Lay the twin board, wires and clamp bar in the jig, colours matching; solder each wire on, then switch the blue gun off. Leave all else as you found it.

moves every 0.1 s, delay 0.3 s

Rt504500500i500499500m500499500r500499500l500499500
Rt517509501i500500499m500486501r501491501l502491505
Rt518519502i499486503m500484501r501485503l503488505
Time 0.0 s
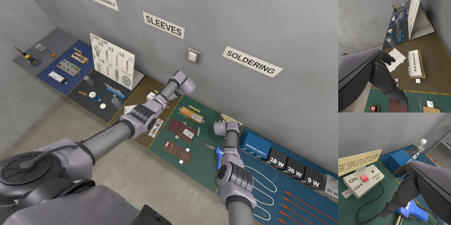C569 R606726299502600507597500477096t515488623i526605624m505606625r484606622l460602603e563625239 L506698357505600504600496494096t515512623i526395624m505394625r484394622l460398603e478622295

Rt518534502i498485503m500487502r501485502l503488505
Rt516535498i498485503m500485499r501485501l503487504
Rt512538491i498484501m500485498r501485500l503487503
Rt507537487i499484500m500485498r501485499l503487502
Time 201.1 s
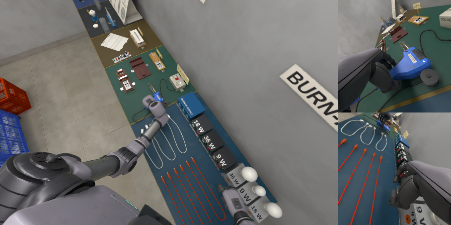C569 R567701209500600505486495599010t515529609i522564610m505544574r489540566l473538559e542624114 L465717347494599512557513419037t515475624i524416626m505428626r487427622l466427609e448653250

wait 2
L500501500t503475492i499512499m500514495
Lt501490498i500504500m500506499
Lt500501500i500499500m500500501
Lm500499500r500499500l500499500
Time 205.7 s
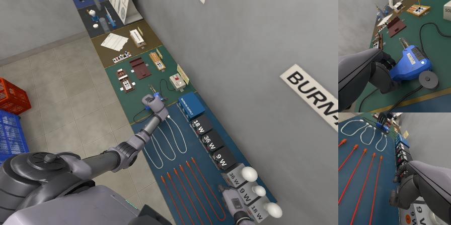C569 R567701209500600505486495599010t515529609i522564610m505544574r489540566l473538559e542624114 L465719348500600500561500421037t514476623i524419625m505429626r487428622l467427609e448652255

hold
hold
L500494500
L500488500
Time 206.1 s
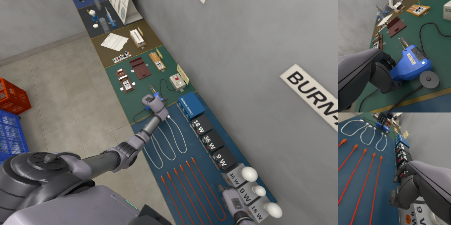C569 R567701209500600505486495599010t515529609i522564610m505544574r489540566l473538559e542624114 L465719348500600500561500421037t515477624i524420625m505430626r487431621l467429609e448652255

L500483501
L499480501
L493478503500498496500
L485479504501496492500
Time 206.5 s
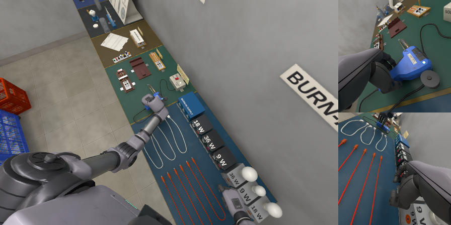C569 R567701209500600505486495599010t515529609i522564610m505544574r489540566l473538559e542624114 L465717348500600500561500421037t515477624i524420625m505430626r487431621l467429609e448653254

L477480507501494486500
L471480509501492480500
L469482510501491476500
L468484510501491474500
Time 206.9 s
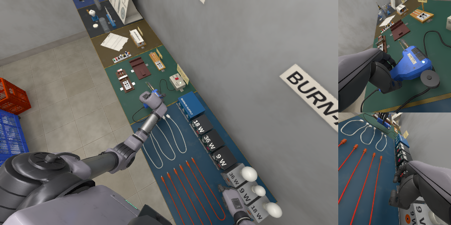C569 R567701209500600505486495599010t515529609i522564610m505544574r489540566l473538559e542624114 L462709349505600500563497422037t516477624i524420625m505430626r487431621l467429609e444653254

L469486510499491473500
L470487510498491473500
L470488510497491472500
L470490509496492472500t502466488i499516498r500502500
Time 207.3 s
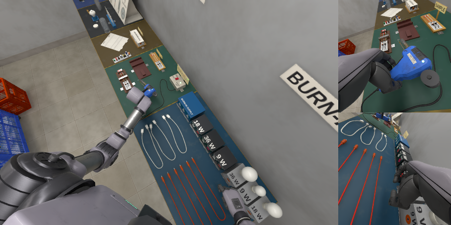C569 R567701209500600505486495599010t515529609i522564610m505544574r489540566l473538559e542624114 L451701353536593504568477430036t516476624i524420625m505430626r487431621l467429609e423653255

L468489509495492473500
L468489510495493474500
L469489511496495477500m500518493r500501500
L471490510497496482500
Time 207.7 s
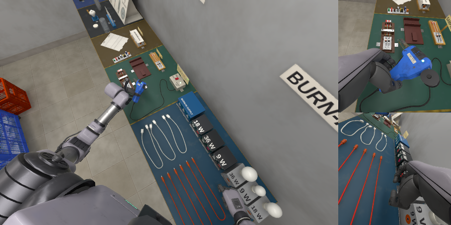C569 R567701209499600505486495599010t515529609i522564610m505544574r489540566l473538559e542624114 L441696357569572507561448440036t516476624i524420625m505430626r487431621l467429609e394642260

L477491508498497488500
L484493506498498493500
L491496504
L496498502500500499500
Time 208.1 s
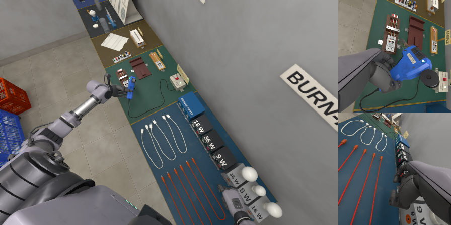C569 R567701209500600505486495599010t515529609i522564610m505544574r489540566l473538559e542624114 L430691360588547509545427448036t515476624i524420625m505430626r487431622l467429609e376626266

hold
hold
hold
hold
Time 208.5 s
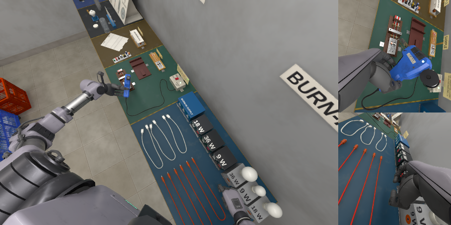C569 R567701209500600505486495599010t515529609i522564610m505544574r489540566l473538559e542624114 L425689362590542510541423450036t515476624i524420625m505430626r487431622l467429609e373622268

Lt504467488l500499500
hold
hold
Ll500499500
Lt503467488
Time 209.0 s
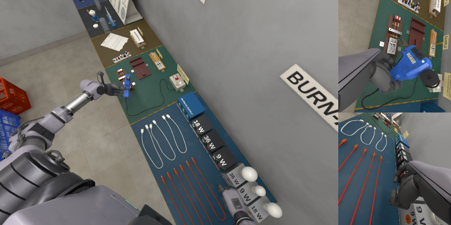C569 R567701209500600505486495599010t515529609i522564610m505544574r489540566l473538559e542624114 L425689362590541510541423450036t515476624i524420625m505430626r487431622l467429609e373621268

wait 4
L498504501
L496508502
L496509502
L497507502
L498505502
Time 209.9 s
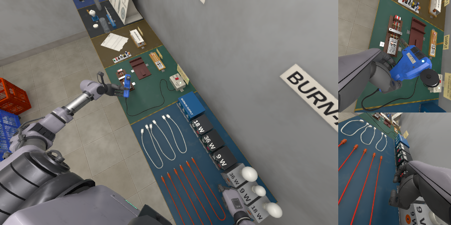C569 R567701209500600505486495599010t515529609i522564610m505544574r489540566l473538559e542624114 L425690362590542510541423450036t516476624i524420625m505430626r487431622l467428609e373622268

L499505501
hold
hold
hold
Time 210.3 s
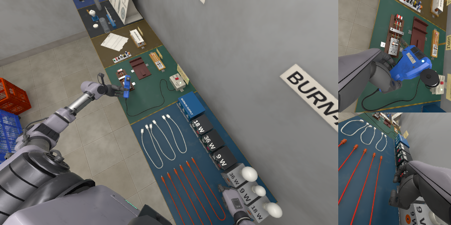C569 R567701209500600505486495599010t515529609i522564610m505544574r489540566l473538559e542624114 L424693363590541510541423450036t516476624i524420625m505430626r487431622l467428609e375624268

hold
hold
hold
hold
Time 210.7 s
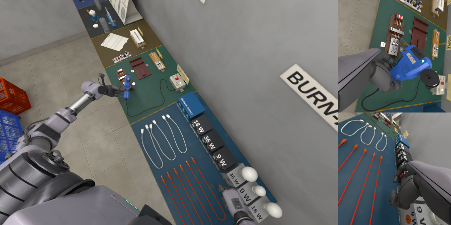C569 R567701209500600505486495599010t515529609i522564610m505544574r489540566l473538559e542624114 L424693363590541510541423450036t516476624i524420625m505430626r487431622l467428609e376625268

L500500500
hold
hold
hold
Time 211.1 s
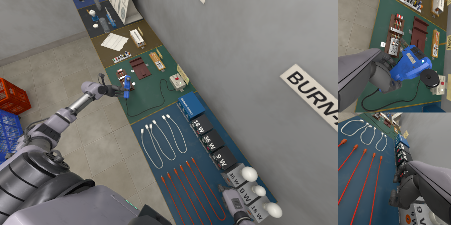C569 R567701209500600505486495599010t515529609i522564610m505544574r489540566l473538559e542624114 L424693363590542510541423450036t516476624i524420625m505430626r487431622l467428609e376625268

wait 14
L500495501
L501491501
L503487502
L504487502
L503491502
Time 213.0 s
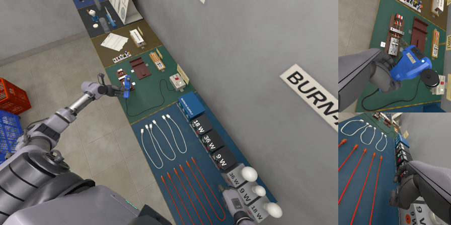C569 R567701209500600505486495599010t515529609i522564610m505544574r489540566l473538559e542624114 L424692363590542510541423450036t516476624i524420625m505430626r487431622l467428609e376625268

hold
hold
hold
hold
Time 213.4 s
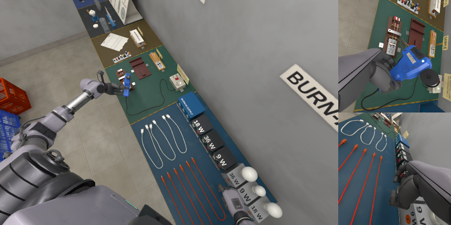C569 R567701209500600505486495599010t515529609i522564610m505544574r489540566l473538559e542624114 L425688364590542510541424450036t516476624i524420625m505430626r487431622l467428609e374622269

L500493500
L502489499
L510493496502501504500
L520501493503502509500
L530508488504503515500
L535509488506503520500
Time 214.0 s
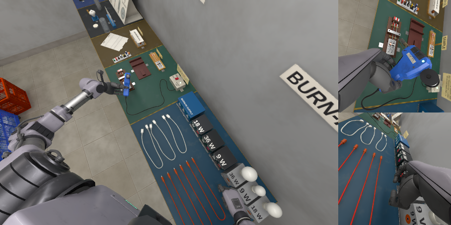C569 R567701209500600505486495599010t515529609i522564610m505544574r489540566l473538559e542624114 L425686363590542510541423450036t516476624i524420625m505430626r487431622l467428609e372620269

L536509488507504524500
L536509488507506527500
L536509488506507529500
L535510489505508529500
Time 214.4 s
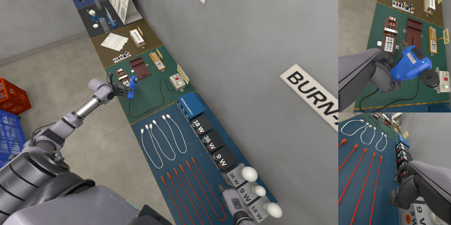C569 R567701209500600505486495599010t515529609i522564610m505544574r489540566l473538559e542624114 L435689359581558509553435445036t516476624i524420625m505430626r487431622l467428609e381632264

L535513489504509529500
L533517489503509529500
L532523489502510530500
L530527490500510528500
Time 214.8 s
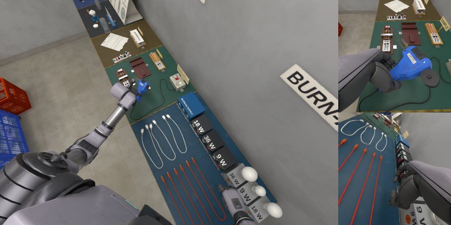C569 R567701209500600505486495599010t515529609i522564610m505544574r489540566l473538559e542624114 L448694354553584509567465435036t516476624i524420625m505430626r487431622l467428609e410650256

L526530492500509524500
L520530494500507518500
L513527495500505512500
L507522498500503506500
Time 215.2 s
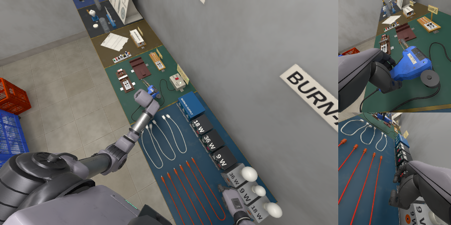C569 R567701209500600505486495599010t515529609i522564610m505544574r489540566l473538559e542624114 L460704350515599506566494425036t516476624i523420625m505430626r487431622l467428609e439654252

L502518500
L500514500500500500500
L500508500
L500503500
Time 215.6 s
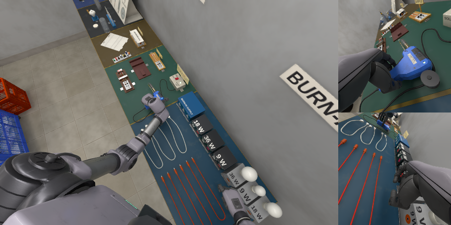C569 R567701209500600505486495599010t515529609i522564610m505544574r489540566l473538559e542624114 L465715348496600505560506420036t515476624i523420625m505430626r487431622l467428609e448653252

hold
hold
Lt502474492i499512498m500514495
L500499500t501491499i500504500m500505499r500501500
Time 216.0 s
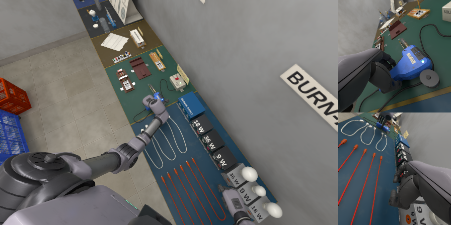C569 R567701209500600505486495599010t515529609i522564610m505544574r489540566l473538559e542624114 L465719348496600505560506420036t515476624i523420625m505430626r487431622l467428609e449653253

Lt500501500i500499500m500499500r500499500
L501498500l500499500
Lt500499499i500503500r500498500l500498500
L501497500t500498499i500504500m500498500r500498500
L500492500t500500499i500502500m500496500r500496500l499496500
